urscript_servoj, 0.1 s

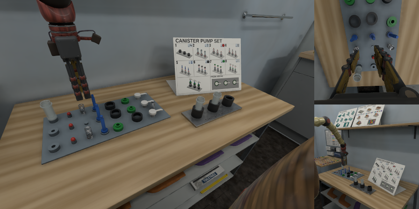R joints -26 48 23 70 -1 38 -74, 648 300 137, 0 -1 -100, -98 -19 0, 44. Torso joints 409. Base. Camera 156 201 397, 76 -29 -57, -32 -95 6
servoj([-0.4544, 0.8444, 0.4098, 1.2202, -0.0115, 0.6653, -1.2968])
rq_move(171)
set_torso([0.409])
set_base([0.000, 0.000, 0.0000])

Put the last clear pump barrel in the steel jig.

servoj([-0.5187, 0.9262, 0.3625, 1.1159, -0.0028, 0.7299, -1.2398])
set_base([0.000, 0.000, 0.0003])
